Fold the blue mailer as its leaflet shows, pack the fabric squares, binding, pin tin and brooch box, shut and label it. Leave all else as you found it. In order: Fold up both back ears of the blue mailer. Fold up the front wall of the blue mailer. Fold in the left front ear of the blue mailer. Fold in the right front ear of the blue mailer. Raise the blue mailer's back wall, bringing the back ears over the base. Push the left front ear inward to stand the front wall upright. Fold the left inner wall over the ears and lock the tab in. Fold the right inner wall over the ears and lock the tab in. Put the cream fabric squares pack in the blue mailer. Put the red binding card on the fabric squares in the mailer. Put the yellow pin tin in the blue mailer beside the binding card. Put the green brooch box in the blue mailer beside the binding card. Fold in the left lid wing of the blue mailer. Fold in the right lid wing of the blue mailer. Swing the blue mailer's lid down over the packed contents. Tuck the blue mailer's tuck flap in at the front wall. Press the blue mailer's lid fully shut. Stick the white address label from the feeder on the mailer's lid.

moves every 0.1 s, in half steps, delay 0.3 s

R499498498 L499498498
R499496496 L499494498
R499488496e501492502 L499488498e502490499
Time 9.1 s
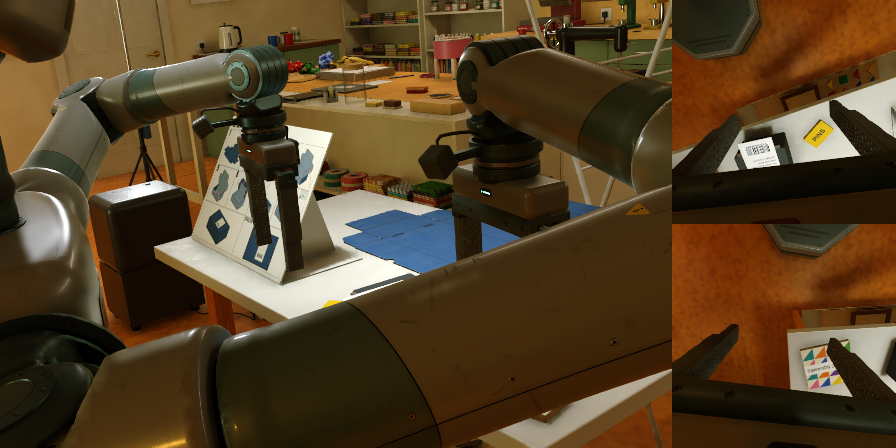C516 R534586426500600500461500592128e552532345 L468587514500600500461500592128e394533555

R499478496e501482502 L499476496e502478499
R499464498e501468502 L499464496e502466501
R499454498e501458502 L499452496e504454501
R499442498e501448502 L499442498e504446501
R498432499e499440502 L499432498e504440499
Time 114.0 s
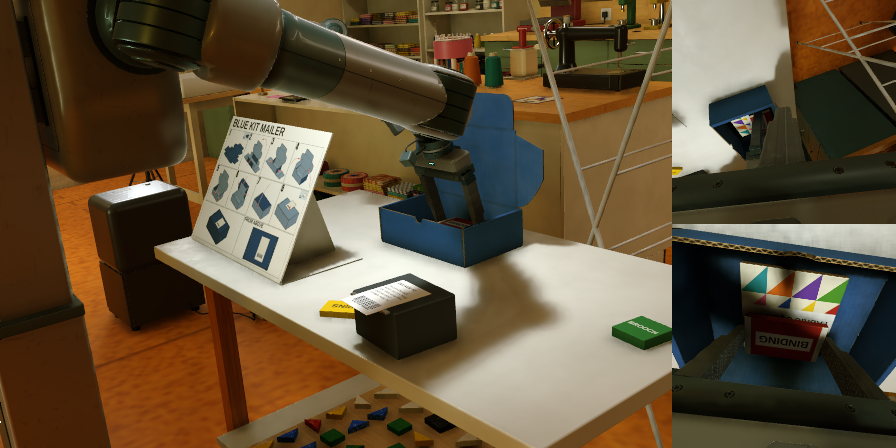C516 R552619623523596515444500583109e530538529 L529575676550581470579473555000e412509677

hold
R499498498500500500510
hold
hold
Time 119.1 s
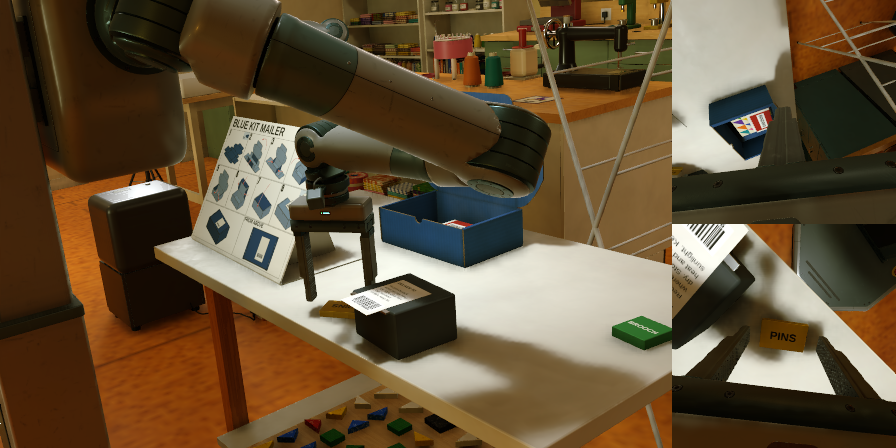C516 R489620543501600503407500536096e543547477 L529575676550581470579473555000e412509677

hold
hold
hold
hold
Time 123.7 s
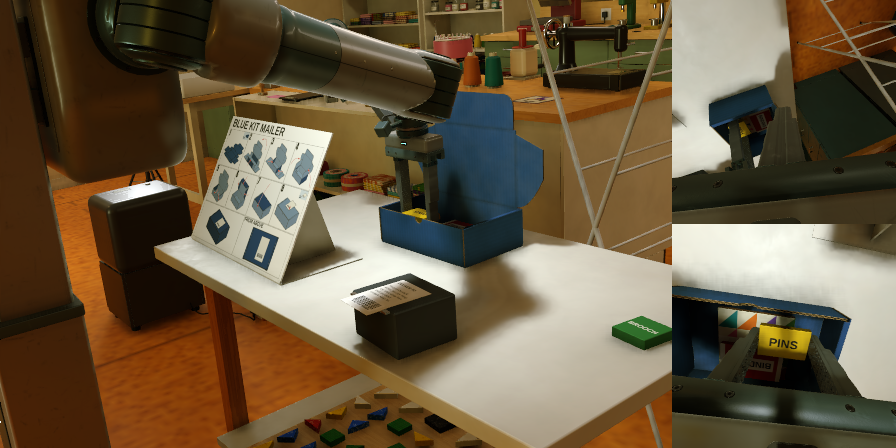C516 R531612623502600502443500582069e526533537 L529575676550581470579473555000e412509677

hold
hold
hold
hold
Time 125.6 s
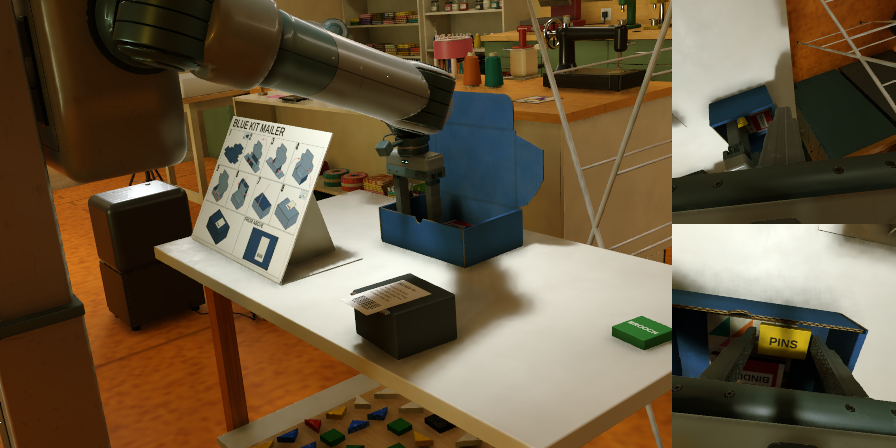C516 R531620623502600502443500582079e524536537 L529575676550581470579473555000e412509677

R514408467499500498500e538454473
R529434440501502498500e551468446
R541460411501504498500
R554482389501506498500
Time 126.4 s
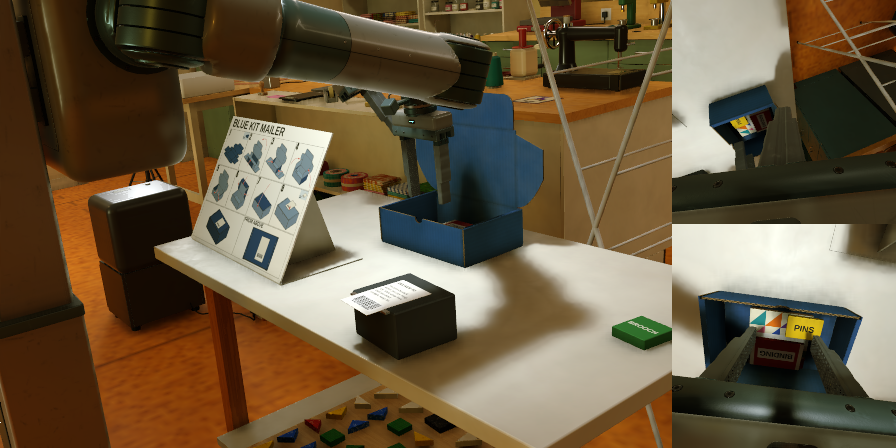C516 R537598611504600503444500583079e538527524 L529575676550581470579473555000e412509677

R562508368501506498500
R562508368501506498500
R562508368501504498500
R562510368501504498500
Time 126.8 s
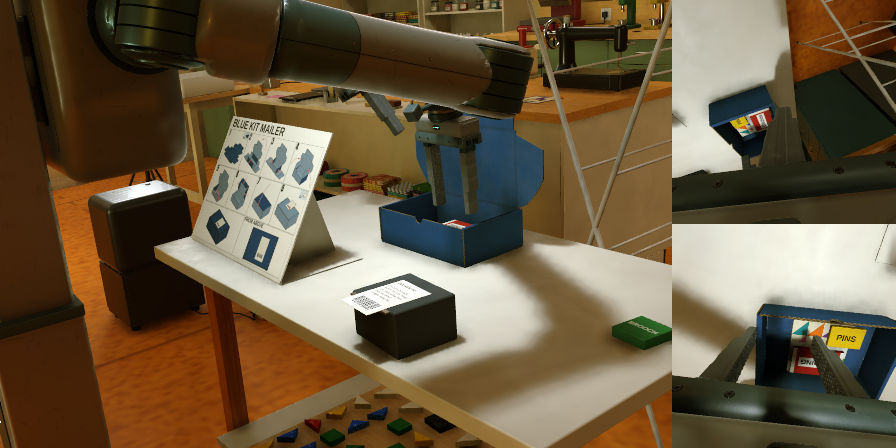C516 R547599591506600504447500585079e546528503 L529575676550581470579473555000e412509677

R562510368501504496500e511494376
R562512368501506496500e505492378
R562512368501506496500e500492382
R562514368501506498500e493494381
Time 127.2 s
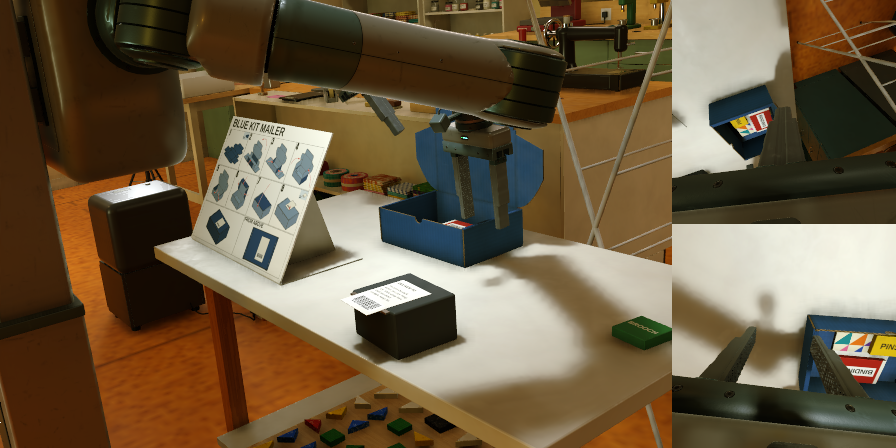C516 R557600571508600505449500586079e550528482 L529575676550581470579473555000e412509677

R564514367501506498500e490488384
R565514369501506498500
R565516369501506498500
R565516371501506496500
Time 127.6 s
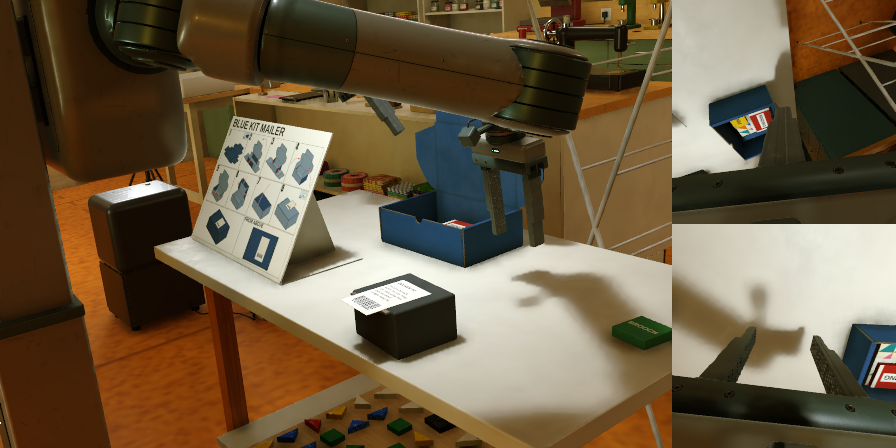C516 R567603550510599506452500587079e551527462 L529575676550581470579473555000e412509677

R568518373
R568518373501504496500
R568518375501504498500
R568518379501504498500e474488429
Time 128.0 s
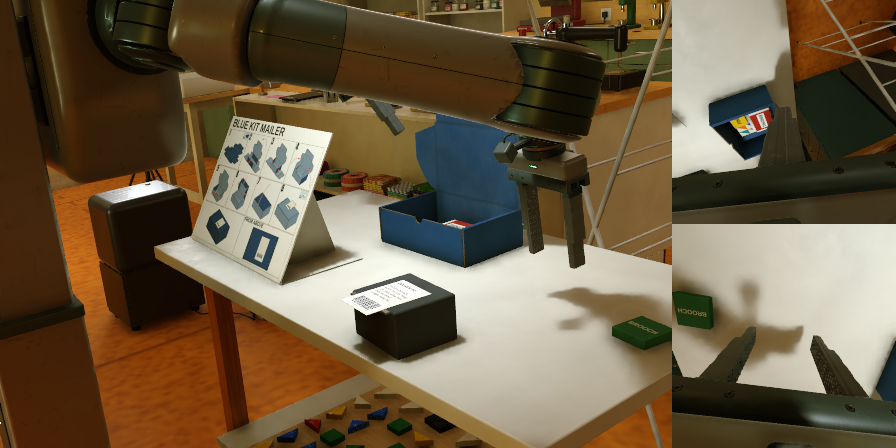C516 R577605530511599506454500589079e548525444 L529575676550581470579473555000e412509677

R563516386501502498500e477486440
R551514407e484488459
R537510431
R520506461
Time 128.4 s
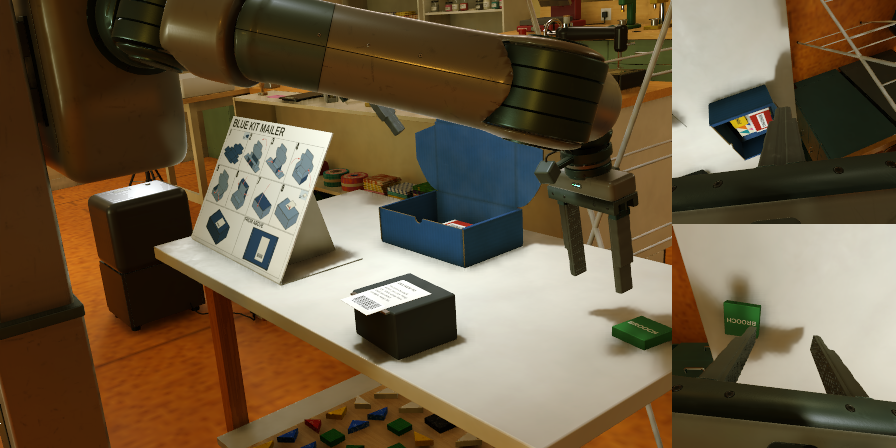C516 R588609510513599507456500590079e543523430 L529575676550581470579473555000e412509677

R509502481
hold
hold
hold
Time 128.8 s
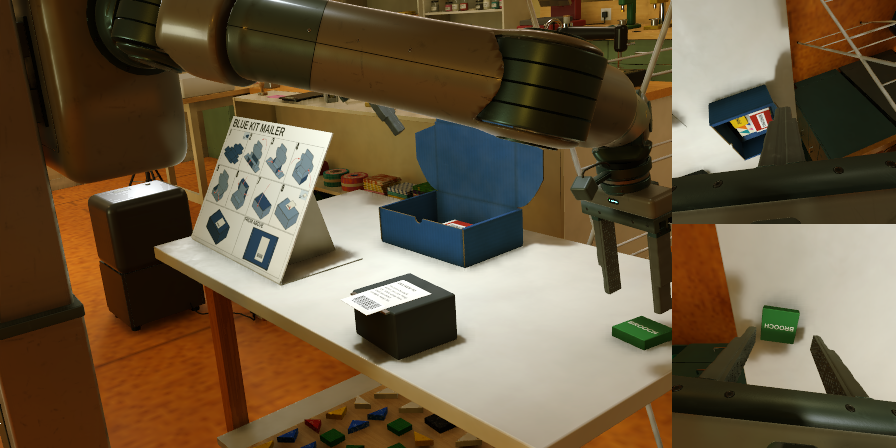C516 R595611497514599507456500590079e540521424 L529575676550581470579473555000e412509677

hold
hold
hold
R499498502
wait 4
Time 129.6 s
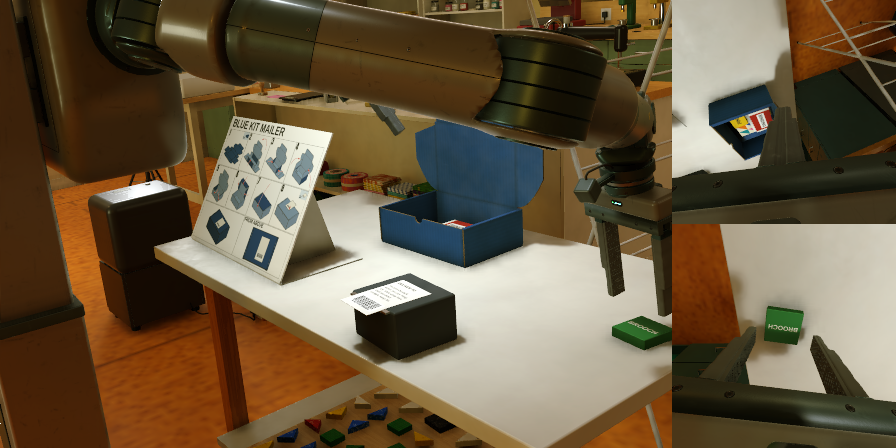C516 R595611497514599507457500590079e540521423 L529575676550581470579473555000e412509677

R498510499500500500507
R499524498
R499542496500498500500
R501550496
R499550496
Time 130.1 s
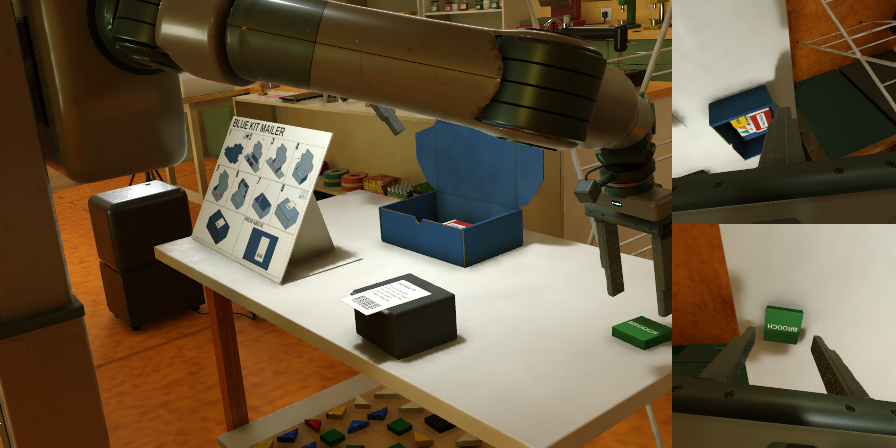C516 R595612497514599507457500590086e540521424 L529575676550581470579473555000e412509677

R499546498
R498534499
R498524499
R498512499
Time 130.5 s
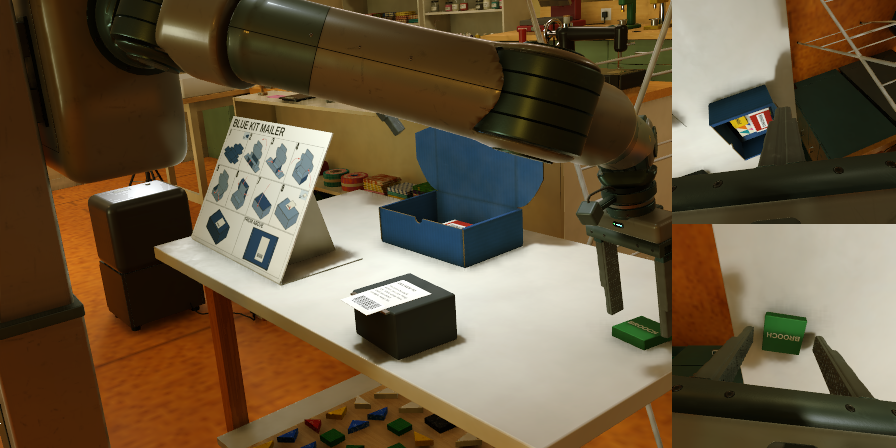C516 R596620496513599507456500590086e540525425 L529575676550581470579473555000e412509677

hold
hold
hold
R498498501500500500470
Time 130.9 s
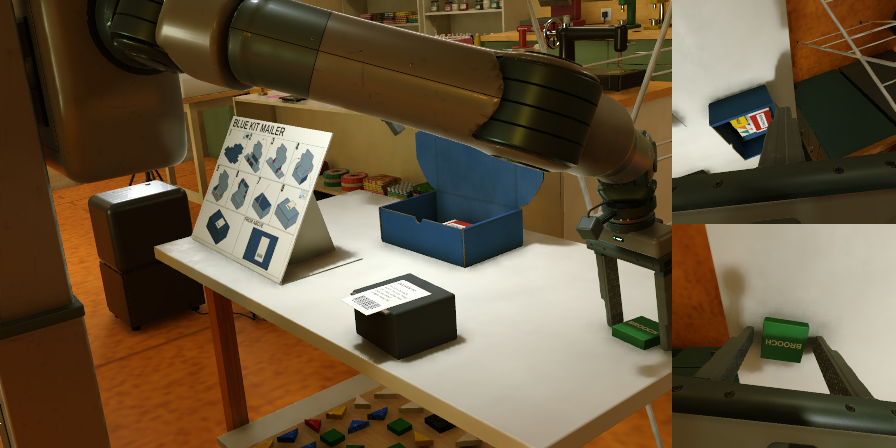C516 R596624496514599507456500590086e540527426 L529575676550581470579473555000e412509677

hold
hold
hold
R498494501
R496476501500500500497
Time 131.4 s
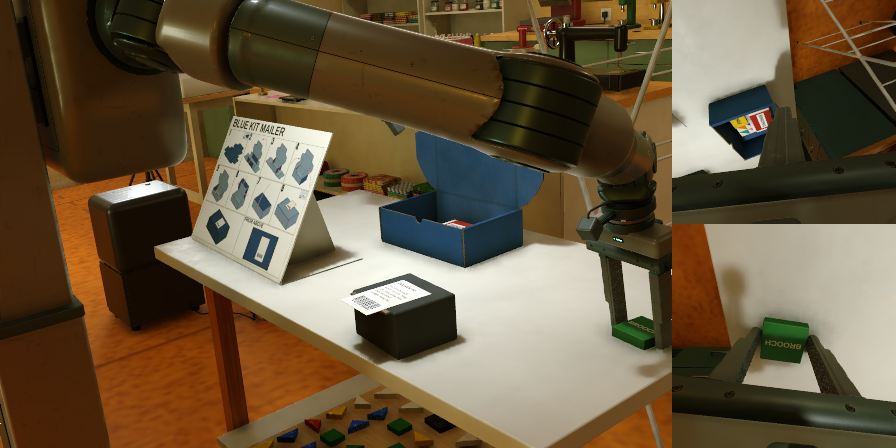C516 R596624496514599507456500590059e540527426 L529575676550581470579473555000e412509677

R494456508
R484438525
R473432545499498498500
R456438573500496500500e519484530
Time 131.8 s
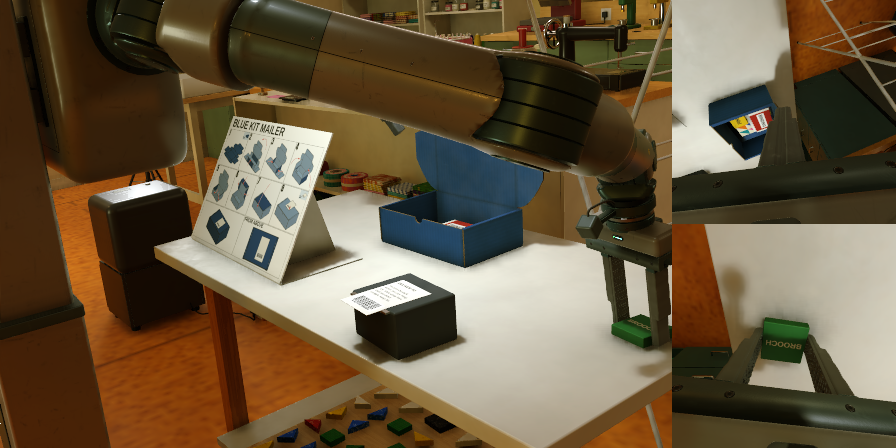C516 R596622497514599507456500590059e540527426 L529575676550581470579473555000e412509677

R444446597500494500500e524492547
R436456612500494500500e529496565
R434460619500494500500e527506573
R432464619500494500500e527508582
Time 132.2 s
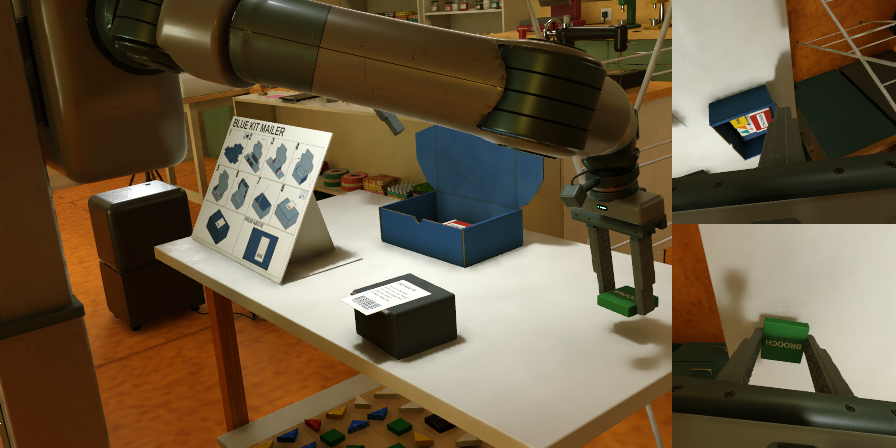C516 R591613504514599507455500589059e541524427 L529575675550581470579473555000e412509677

R432466621500492500500
R433468623500492500500
R435472624500492500500
R435476624
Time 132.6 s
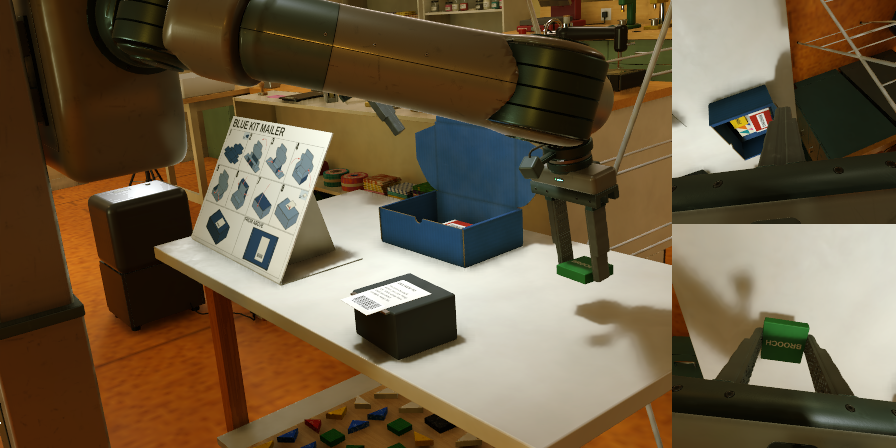C516 R582607523514599508452500588059e545524436 L529575676550581470579473555000e412509677

R436478626502494501500e518508614
R436482626502492501500
R438484626500492500500
R438486628500492500500
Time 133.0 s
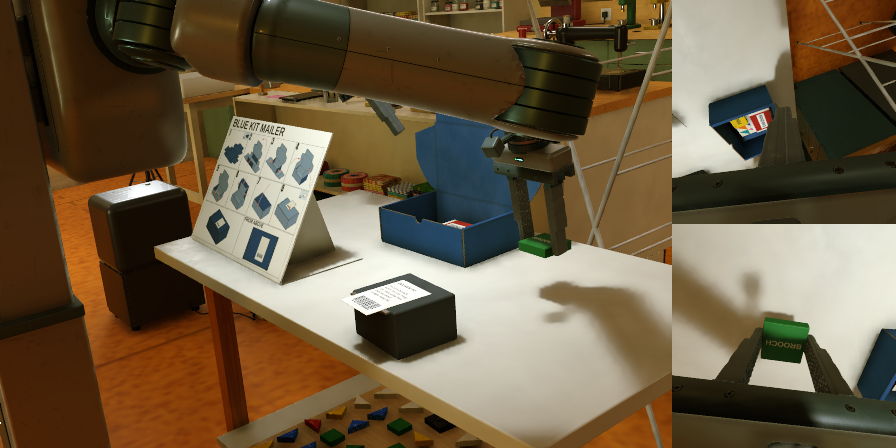C516 R572603543513599508448500586059e549526451 L529575676550581470579473555000e412509677

R438488628
R438490628502494499500
R438490628e483506632
R440492627e477502633
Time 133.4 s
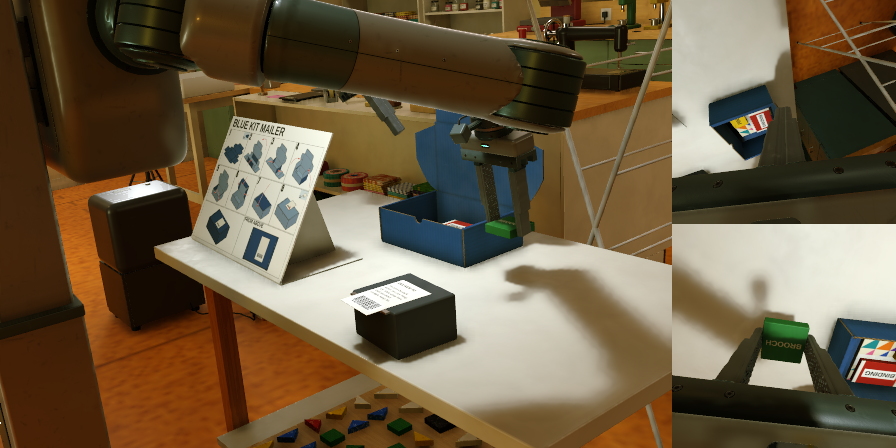C516 R562601563513599508445500584059e551527470 L529575676550581470579473555000e412509677

R442494627
R446496623
R450498616
R458498593
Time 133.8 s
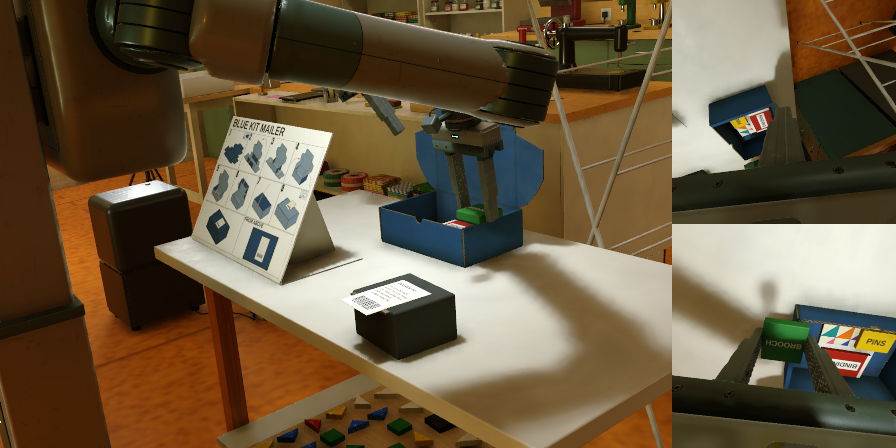C516 R553600584513599509443500582059e549528490 L529575676550581470579473555000e412509677

R469498567
R482498538
hold
hold
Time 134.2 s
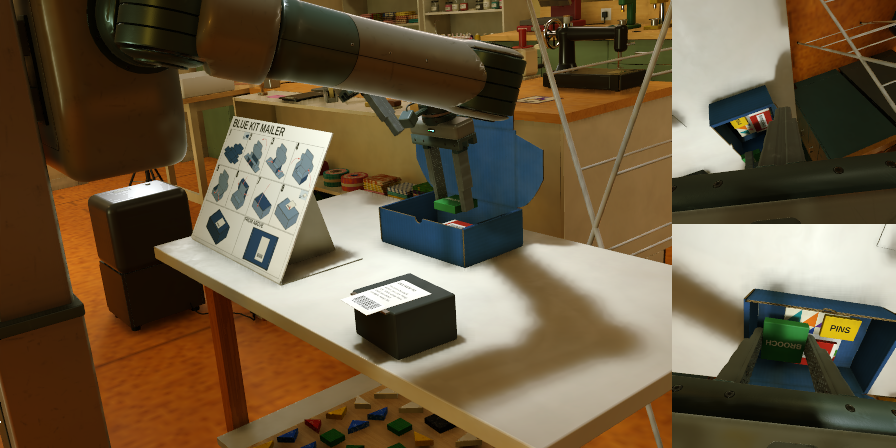C516 R546600602513599509443500582059e544529509 L529575676550581470579473555000e412509677

hold
hold
hold
hold
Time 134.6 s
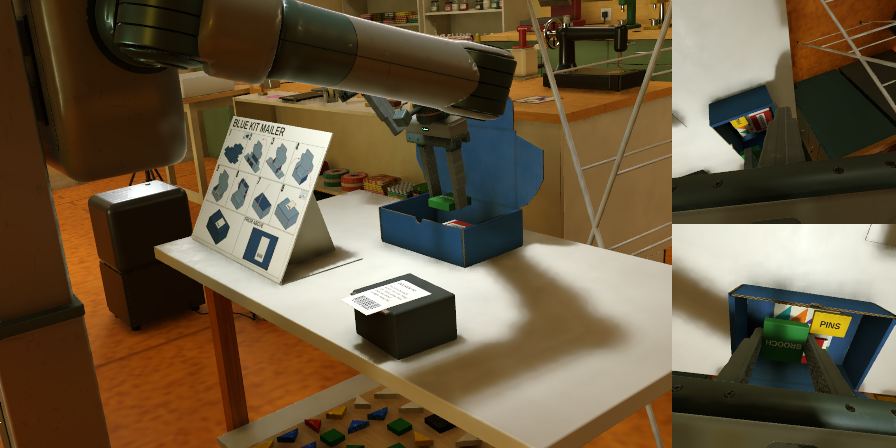C516 R544600605513599509443500582059e542529514 L529575676550581470579473555000e412508677

R499498496
R500498494
hold
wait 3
R499506498
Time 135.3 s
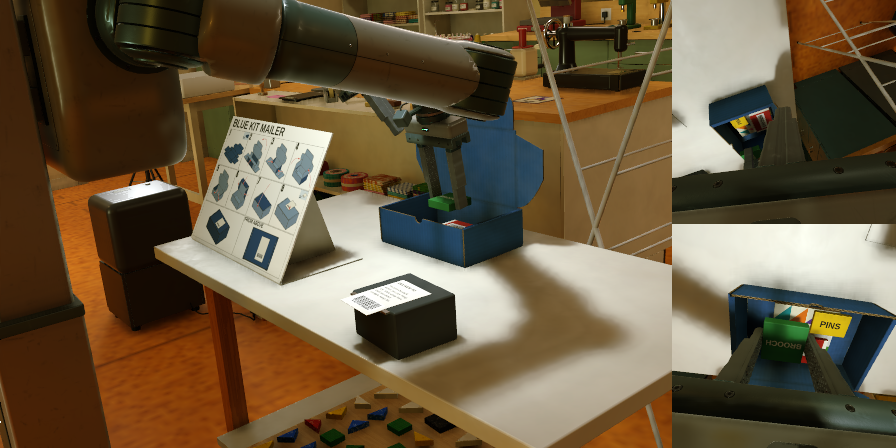C516 R544600605513599509443499582059e542529513 L529575676550581470579473555000e412509677

R499516498
R498532499498498501500
R498546499
R498558499e486526510
R499566496e486530508
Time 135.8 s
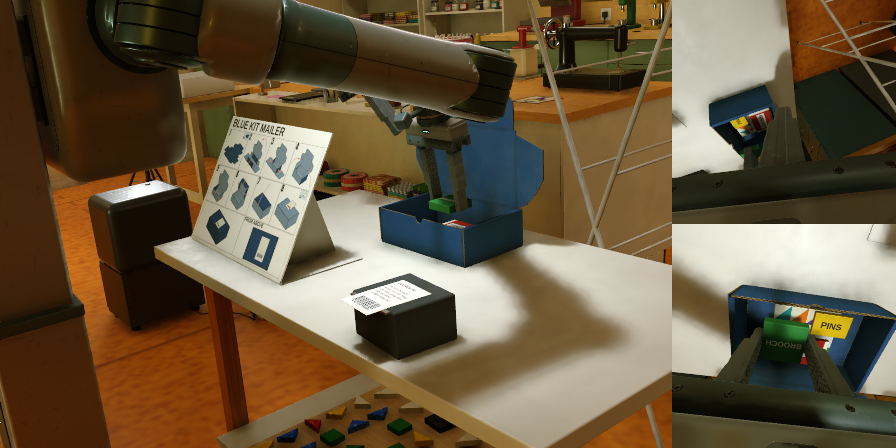C516 R545601605513599509443500582059e542530513 L529575676550581470579473555000e412509677

R499566496e485530506
R501560496
R499546498
R499536496
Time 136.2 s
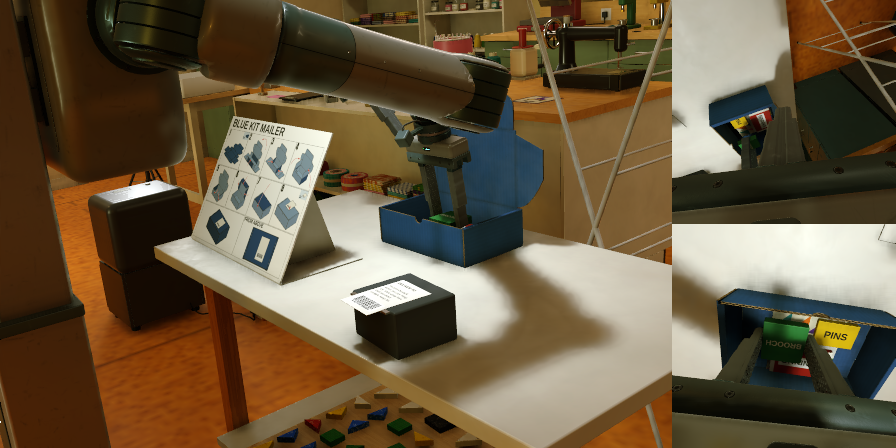C516 R544611605512599508442500582059e540534514 L529575676550581470579473555000e412509677

R497524497
R499514498
hold
hold
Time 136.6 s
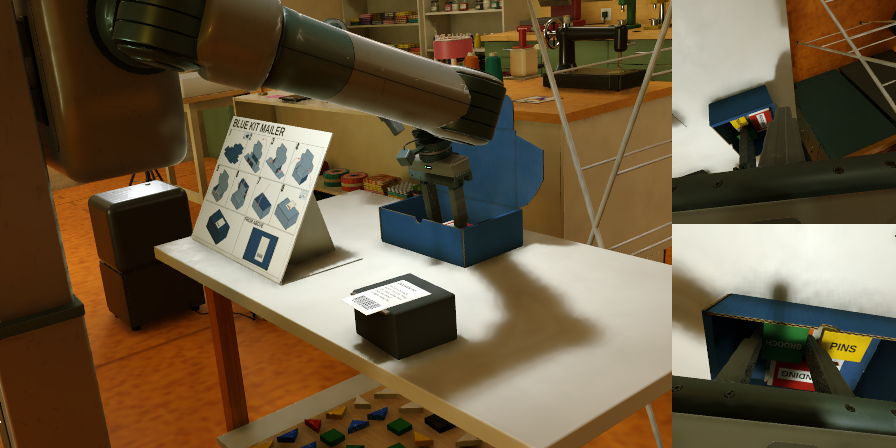C516 R544619605512599508443500582059e538538515 L529575676550581470579473555000e412509677

hold
R499498496
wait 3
R499498498500500500510
hold
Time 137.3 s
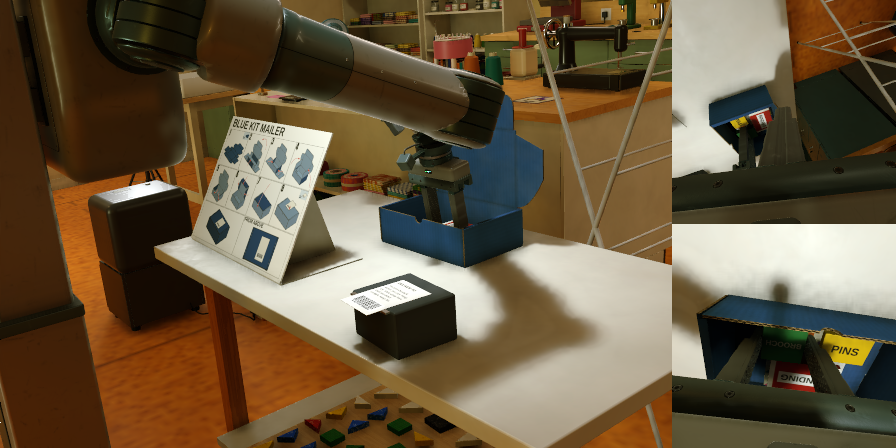C516 R544620605512599509442500582059e537539515 L529575676550581470579473555000e412509677

hold
hold
R499494496
R499474496
R499450496
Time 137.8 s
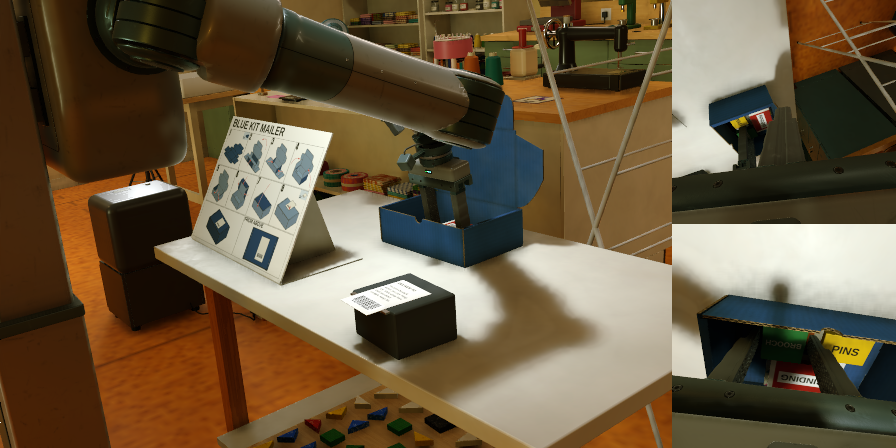C516 R544620605512599509442500582069e537539515 L529575676550581470579473555000e412509677

R499420498
R501400498
R511390495501494498500e525440493
R524390491505484495500
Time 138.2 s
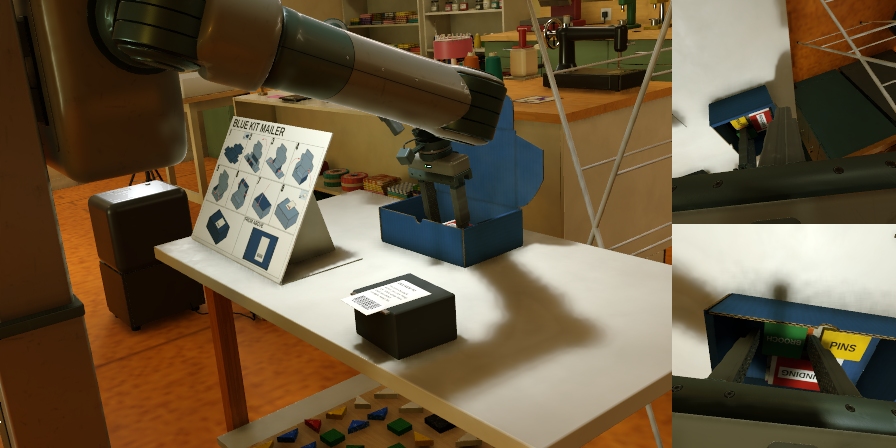C516 R544616605512599509443500582069e538538515 L529575676550581470579473555000e412509677

R548402478508468492500
R566418463511454488500
R583442441513442488500
R591462424515436485500
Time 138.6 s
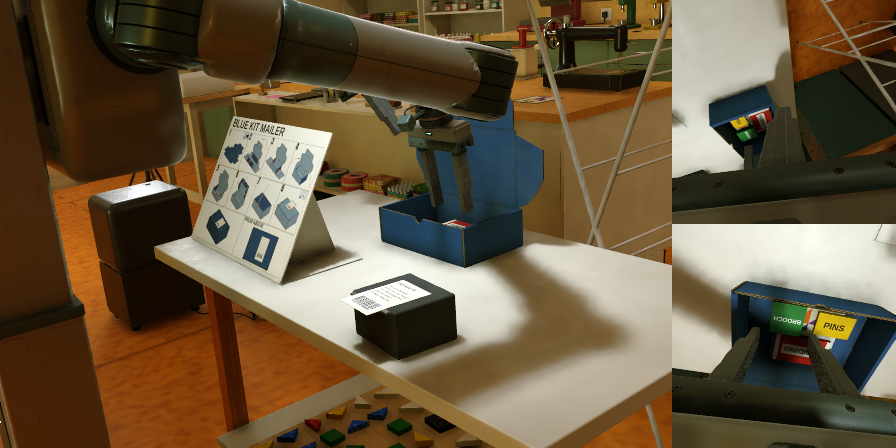C516 R547600605514598511439500579069e542529513 L529575676550581470579473555000e412509677

R599480418517434485500
R606492418518432484500e526494370
R614500424518432484500e518492381
R619502429518432482500e510496397
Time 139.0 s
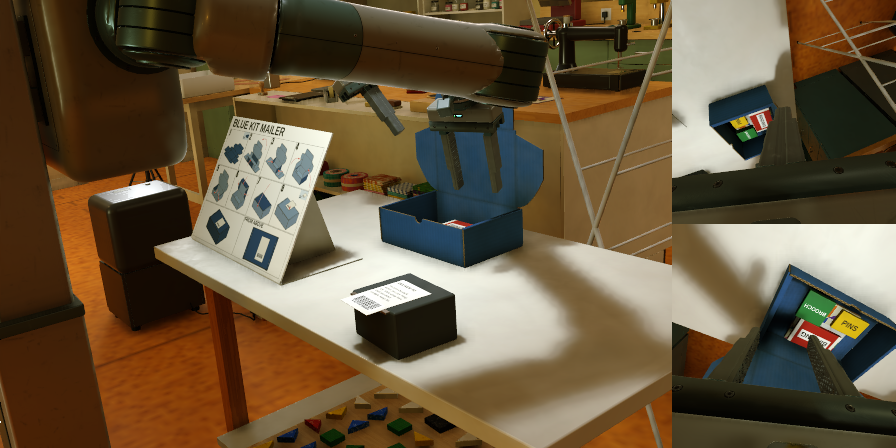C516 R559591596516596522418500557069e549523498 L529575676550581470579473555000e412509677

R625502434518432482500
R624498438518432482500
R621492443518432482500
R614480453518432482500
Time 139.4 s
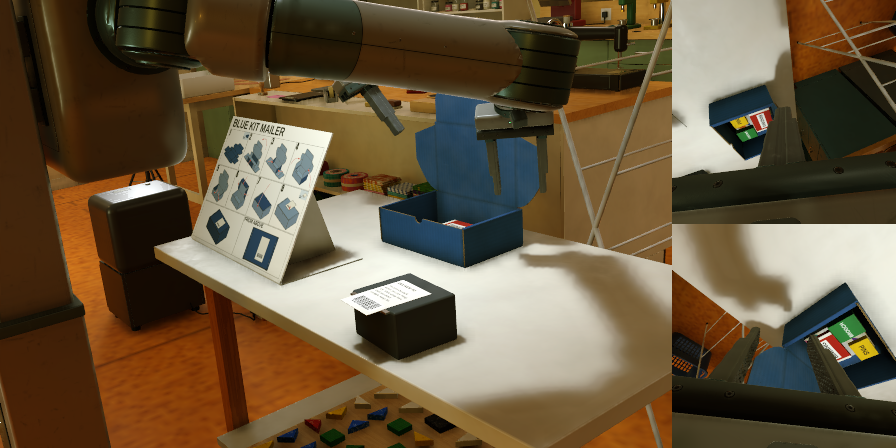C516 R577591584512592536403504523069e552522478 L529575676550581470579473555000e412509677

R585462476517432481500
R546444501517432481500
R500430529517432481500
R467426547516436483500
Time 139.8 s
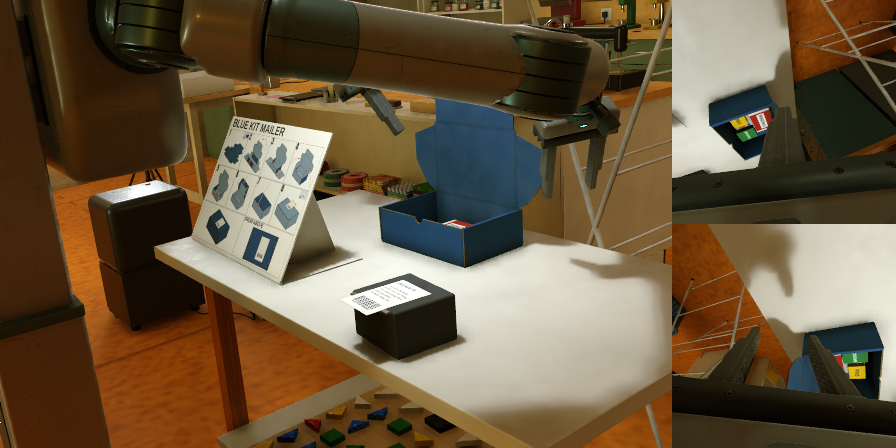C516 R596589576504588548402512487069e552523469 L529575676550581470579473555000e412509677

R457436547513448486500
R459450539510462491500
R475470522
R486484508503490497500
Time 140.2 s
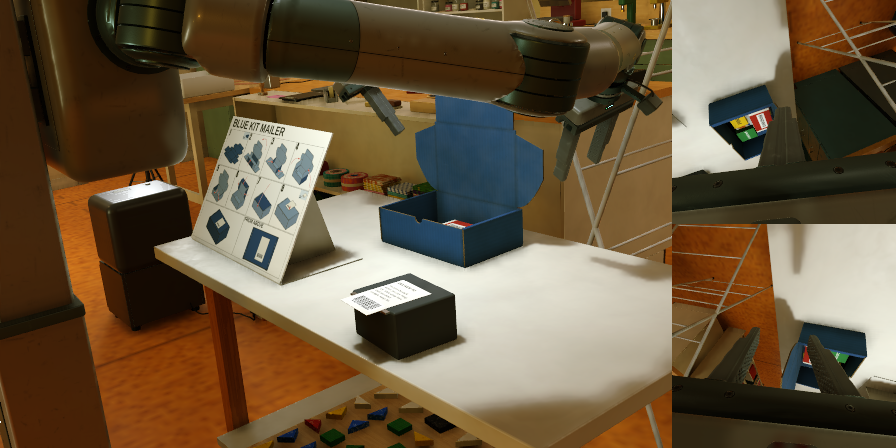C516 R597580580493583555414523455069e552522472 L529575676550581470579473555000e412509677

hold
R496496499
hold
hold
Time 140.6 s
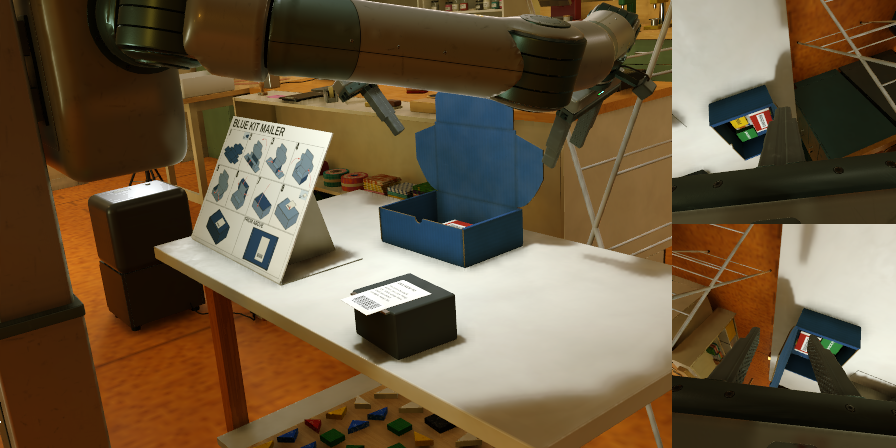C516 R593575584489582557421527445069e553521475 L529575676550581470579473555000e412509677

hold
R485502515502498506495 L514500504502500501540
R470506533506498513500e496510538 L530504510505498503540
R454512557508496521500e492518558 L551508517508498506540
R444518572511496526500e489524572 L564512521510496507527
R434518583512496528500e483532580 L571512524512496507500
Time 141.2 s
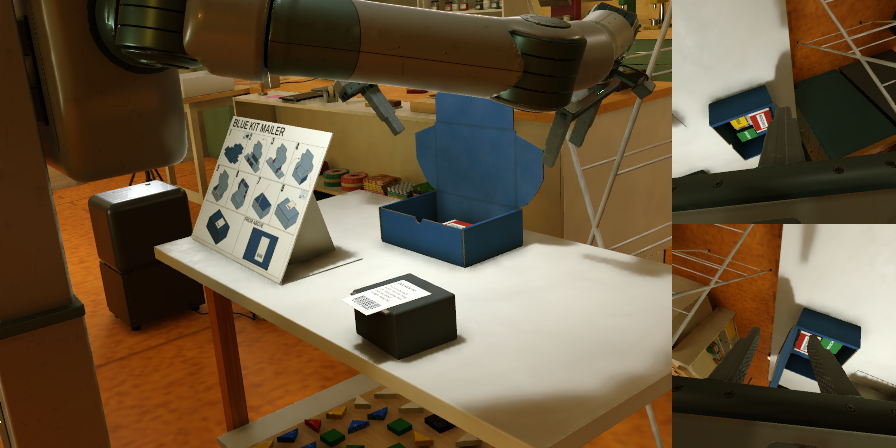C516 R593575584489581557421527445069e553521475 L529575676549581470579473555006e413509677

R431518588514496529500 L572512519512496505500
R428516589514496529500 L566512506507498502500
R427518587514496529500 L559514488500500500500
R431516586514496529500 L550514469495502495500
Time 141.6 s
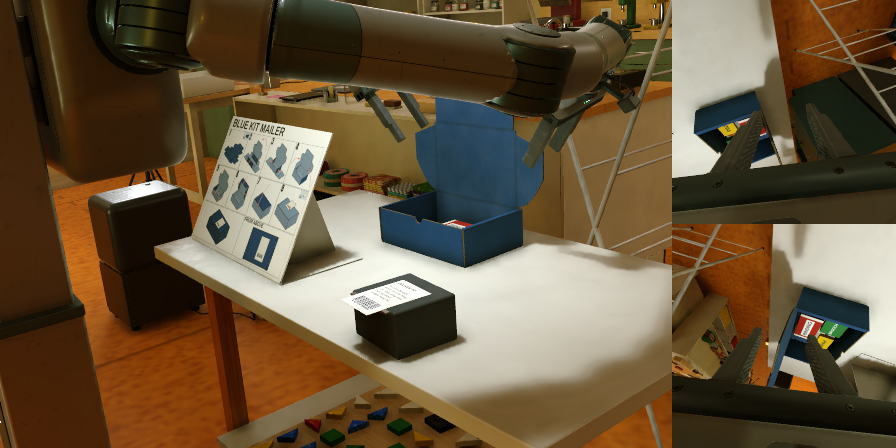C516 R585577595477576561419520444064e551524484 L538577679547584474579473555064e424509673

R435516579512496528500 L540512459490502493500e544522471
R447510563510496522500 L528508461491502490500
R461506544507498517500 L518506468492502492500
R475502524 L509502479
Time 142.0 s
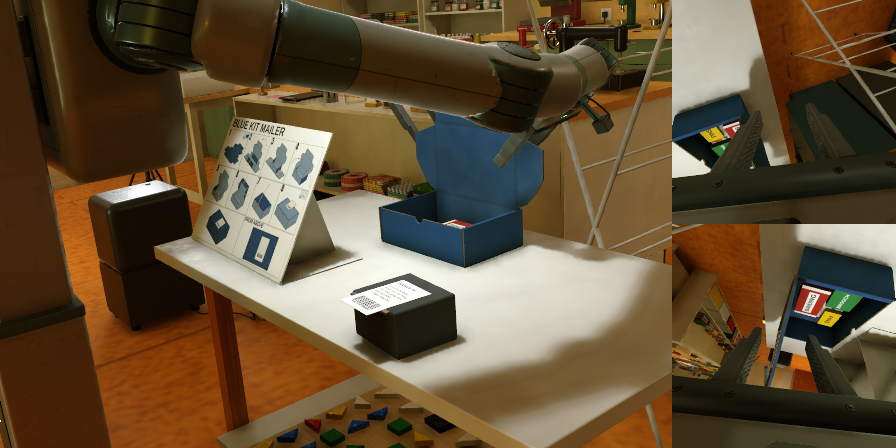C516 R575581609464567565418511444064e547531496 L548580679546585475579473555064e437511667

R486500510
hold
hold
hold
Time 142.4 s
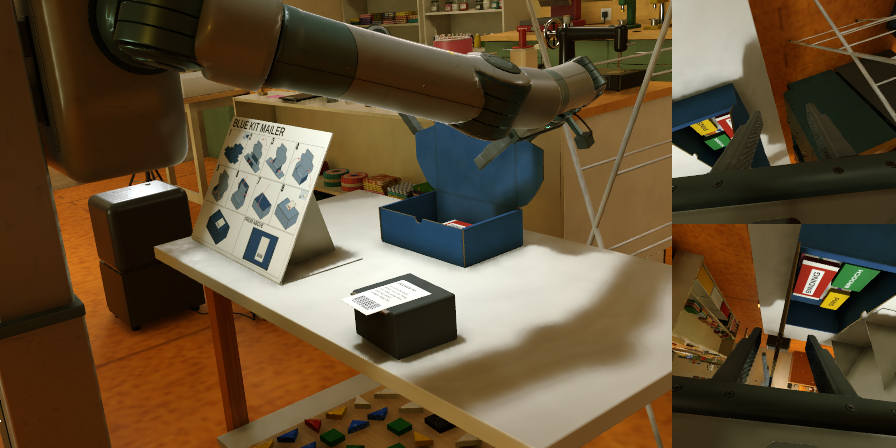C516 R568582618456559567418505443064e543534506 L552581674550582470579472555064e438513666

hold
hold
hold
L498496494
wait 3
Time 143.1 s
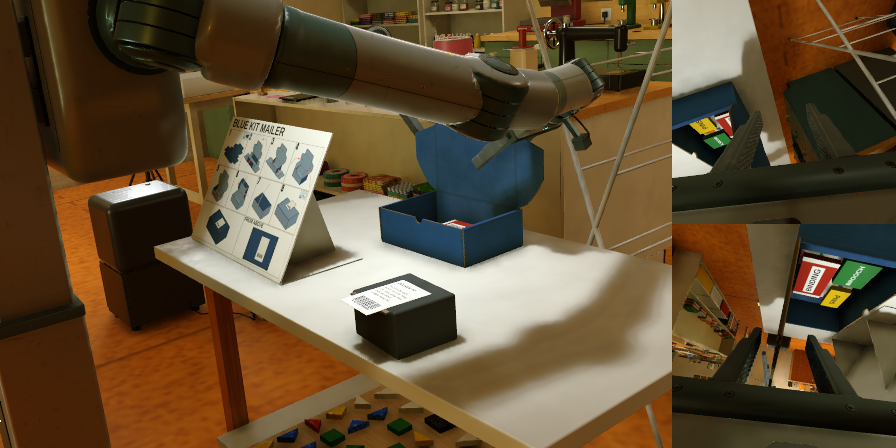C516 R567583619456559568418505443064e543534507 L553581673550581470578472555064e439513666

R497496497502500499460 L495496495
R497496497502500499460 L490496493
R497496497502500499460 L474496482
R495496497502498499475 L459496472
L445498459494502500500
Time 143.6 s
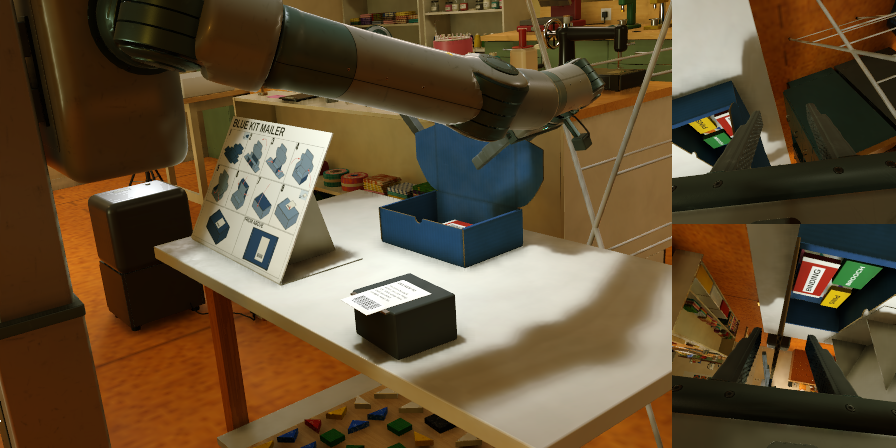C516 R567582619456559568418505443056e543534507 L553581673550581470578472556064e438513666

L438500449485504500500
R497496497500500500500 L443504437475506499500e451524516
L454508426468508497500e465536508
L475508418463508494500e487546497
